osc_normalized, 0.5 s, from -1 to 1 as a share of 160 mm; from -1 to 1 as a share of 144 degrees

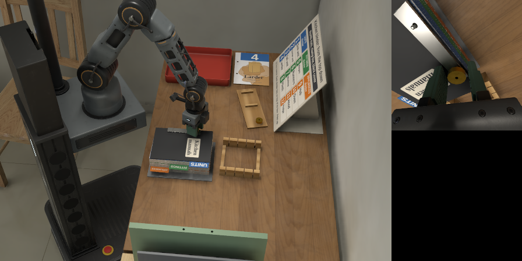R 313 -233 98, 0 0 -100, 85 52 0, 34. Base. Camera -314 -1380 1464, 33 60 -73, 88 -48 0

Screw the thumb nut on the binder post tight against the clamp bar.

[0.000, -0.001, -0.003, 0.002, -0.002, 0.432, 0.27, 0.000, 0.000, 0.000]
